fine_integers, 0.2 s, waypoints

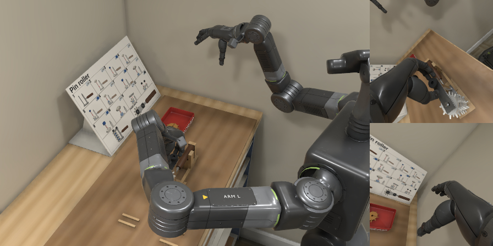R 597 -182 331, 38 -1 -92, 92 0 38, 96, tips 15 -12 123, 21 106 124, 4 106 125, -13 107 122, -28 104 102. L 470 175 157, 0 1 -100, -10 100 1, 34, tips 15 -22 124, 24 -71 126, 6 -70 125, -10 -40 63, -21 -38 56. Base. Camera -148 914 1100, 47 -61 -64, -78 -62 1
59683,-18171,33121,20003,20039,3948,9600,1497,-1207,12305,2111,10567,12423,396,10635,12532,-1253,10671,12162,-2815,10437,10222,47005,17548,15735,1496,-31377,-126,3359,1482,-2217,12442,2375,-7116,12582,592,-7035,12517,-982,-4022,6271,-2148,-3840,5593,0,0,0

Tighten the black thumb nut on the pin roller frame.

59729,-18192,33094,20003,20040,3937,9600,1492,-1200,12307,2113,10562,12425,393,10631,12533,-1256,10666,12164,-2816,10434,10224,46956,17506,15813,7993,-30402,-2,3356,1493,-2154,12444,2374,-7126,12581,590,-7045,12514,-983,-4022,6471,-2048,-3840,5793,-7,-6,-1
